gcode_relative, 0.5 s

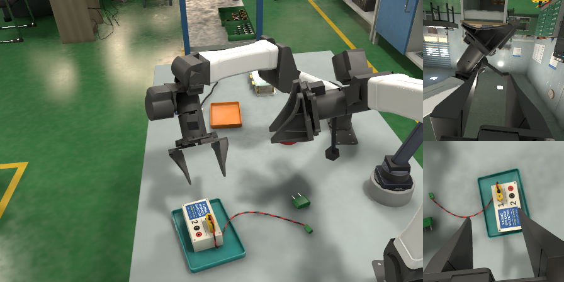R 437 89 139, -20 57 -80, 94 34 1, 75. L 288 39 211, 98 4 -20, -1 99 13, 48. Camera 351 730 701, 9 -80 -59, -100 -6 -6

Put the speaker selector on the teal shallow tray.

T1 G91 G1 X-0.4 Y-1.1 Z-1.5 A-0.2 B0.4 C-0.1 S74.5
